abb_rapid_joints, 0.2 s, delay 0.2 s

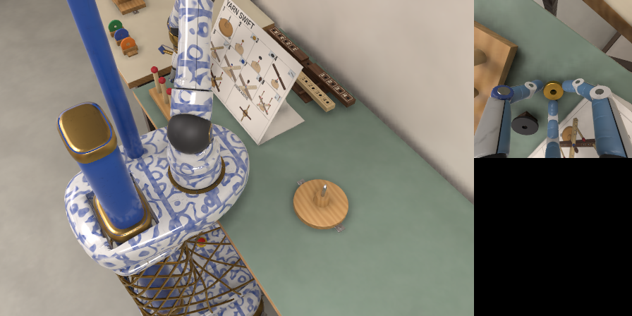R joints -51 45 21 103 -24 37 85, 242 430 16, -1 0 -100, 100 1 -1, 36, tips 0 -27 145, 22 13 145, -22 13 145. Torso joints 586. Base. Camera -178 -639 1103, 29 51 -81, 85 -52 -2
MoveAbsJ [-50.8,45.3,20.9,102.8,-24.2,36.6,85.1], vmax, fine, tool0;
g_MoveTo 35.7;
Set_thumb [0.0,-26.6,145.3];
Set_index [22.1,13.0,144.9];
Set_middle [-21.9,12.8,145.0];
Set_torso [585.6];
Set_base [0.0,0.0,0.0];

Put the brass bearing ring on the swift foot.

MoveAbsJ [-50.9,45.5,20.8,102.8,-24.3,36.4,85.1], vmax, fine, tool0;
g_MoveTo 43.2;
Set_thumb [0.0,-29.4,146.4];
Set_index [25.8,14.3,146.3];
Set_middle [-25.9,15.1,146.4];
Set_base [0.1,0.0,0.0];
